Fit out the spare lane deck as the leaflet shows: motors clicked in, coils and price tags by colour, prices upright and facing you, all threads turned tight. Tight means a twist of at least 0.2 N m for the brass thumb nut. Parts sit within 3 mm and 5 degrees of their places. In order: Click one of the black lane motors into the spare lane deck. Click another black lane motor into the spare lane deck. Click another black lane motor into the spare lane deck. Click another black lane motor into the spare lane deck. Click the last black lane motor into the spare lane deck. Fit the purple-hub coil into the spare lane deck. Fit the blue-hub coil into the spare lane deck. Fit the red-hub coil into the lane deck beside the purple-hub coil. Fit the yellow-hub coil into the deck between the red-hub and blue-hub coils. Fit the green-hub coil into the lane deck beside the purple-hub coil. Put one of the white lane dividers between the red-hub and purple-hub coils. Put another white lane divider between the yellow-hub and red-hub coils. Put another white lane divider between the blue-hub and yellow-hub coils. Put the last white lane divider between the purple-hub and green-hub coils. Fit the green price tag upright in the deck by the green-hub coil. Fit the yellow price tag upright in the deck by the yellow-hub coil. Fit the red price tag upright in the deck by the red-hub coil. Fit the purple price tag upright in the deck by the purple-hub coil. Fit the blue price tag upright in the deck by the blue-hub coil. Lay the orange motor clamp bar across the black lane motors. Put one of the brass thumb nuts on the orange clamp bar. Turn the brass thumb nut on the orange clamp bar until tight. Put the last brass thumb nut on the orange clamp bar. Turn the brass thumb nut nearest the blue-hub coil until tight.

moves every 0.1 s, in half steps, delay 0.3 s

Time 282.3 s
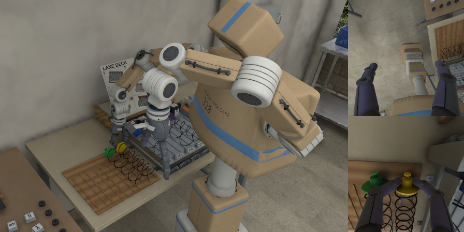C533 R450764579500600500573500568018t500485646i500519646e479652601 L495649427500600500453500588126t500575646i500426647e549575411

R503424498
R504402499i500452467
R506392505
R513398513
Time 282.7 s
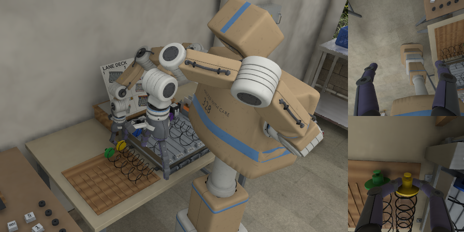C533 R450758579499600500573500568016t500486645i500519645e480647605 L495649427500600500453500588126t500575646i500426647e550575411

R530414535499500496500
R548432559
R564456579498500497500
R573478588
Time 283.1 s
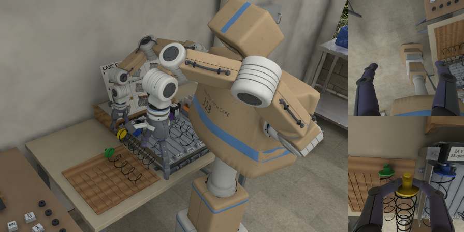C533 R451738581499600500573501568016t500486645i500519645e485635613 L496649427500600500453500588126t500575646i500426647e549575411

R580496590498500497500
R584502592496500495500
R582506586
R576510575498500497500e541468514
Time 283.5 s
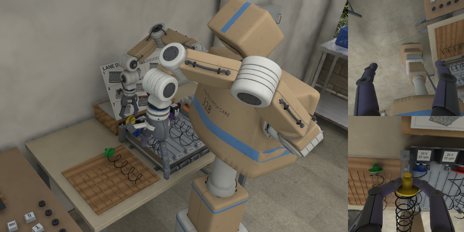C533 R464731597501600499573500568016t500486645i500519645e499623623 L496649428500600500453500588126t500575646i500426647e549575411

R556528553e518496507
R536544533
R518554514
R508550504
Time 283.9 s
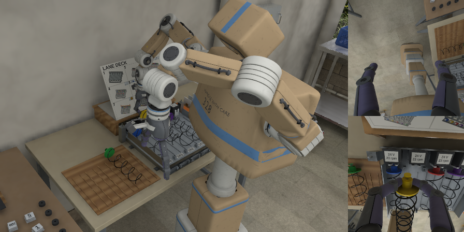C533 R480733614503600497573500568016t500486645i500519645e507617626 L496649427500600500453500588126t500575646i500426647e549575412

R504530499
hold
hold
hold
